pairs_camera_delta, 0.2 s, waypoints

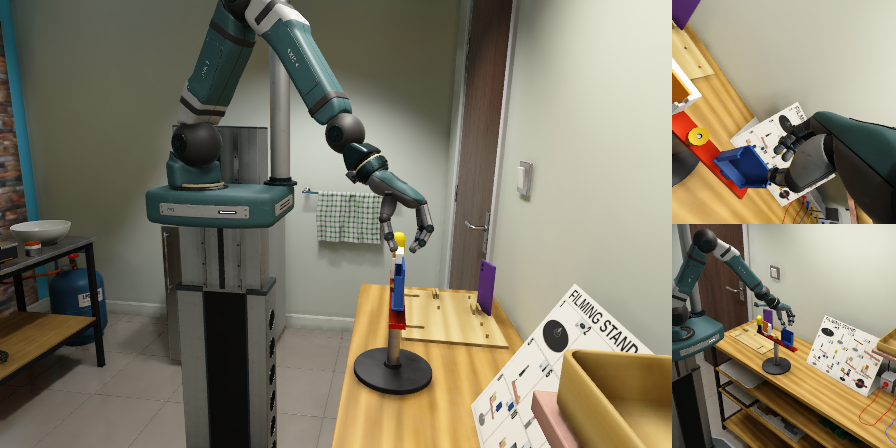R 124 38 766, -4 99 -12, 99 2 -14, 20, tips 16 30 124, 24 64 125, 6 64 125. Base. Camera 511, 2 -98 -21

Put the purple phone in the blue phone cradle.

position x=+0 y=+0 z=+0 rotation rx=+0.0 ry=+0.0 rz=+0.1 grip=+1 thumb thumb_x=+0 thumb_y=+0 thumb_z=+0 index index_x=+0 index_y=+0 index_z=+0 middle middle_x=+0 middle_y=+0 middle_z=+0 | base forward=+0 left=+0 turn_left=+0.0
